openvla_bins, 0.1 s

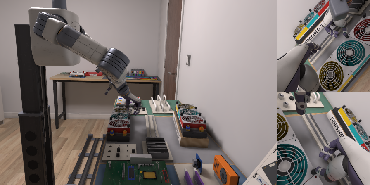R -38 123 1232, -3 97 23, 85 -9 53, 25, tips 16 28 124, 24 67 126, 7 67 125, -10 40 66, -22 39 59. L -144 21 1343, -4 97 23, -95 -10 28, 96, tips 15 28 114, 21 -121 115, 4 -122 116, -13 -122 112, -28 -117 92. Base. Camera 1299, 3 -97 -22

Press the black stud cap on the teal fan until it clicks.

128 128 128 128 128 128 65 128 127 128 128 128 128 128 128 128 128 128 128 128 128 128 128 128 128 128 128 128 255 128 128 128 128 128 128 128 128 128 128 128 128 128 128 128 128 128 128
